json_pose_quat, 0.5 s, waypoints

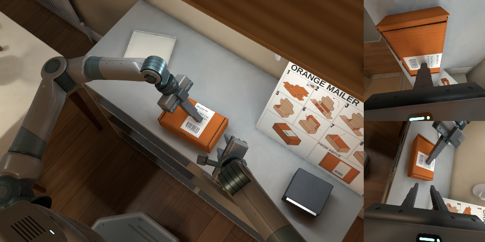R 588 -152 165, 46 42 -78, 85 5 52, 40. L 639 -7 83, 5 -58 -81, 100 7 1, 0. Base. Camera 263 -349 1263, 26 30 -92, 60 -80 -9
{"right": {"position": [0.588, -0.152, 0.165], "rotation": [0.043, 0.606, 0.724, 0.327], "gripper": 0.040}, "left": {"position": [0.639, -0.007, 0.083], "rotation": [0.225, 0.652, 0.695, -0.205], "gripper": 0.000}, "base": [0.000, 0.000, 0.000]}

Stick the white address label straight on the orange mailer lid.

{"right": {"position": [0.590, -0.165, 0.169], "rotation": [0.036, 0.610, 0.724, 0.319]}, "left": {"position": [0.607, -0.009, 0.096], "rotation": [0.221, 0.653, 0.695, -0.205]}, "base": [0.000, 0.000, 0.001]}
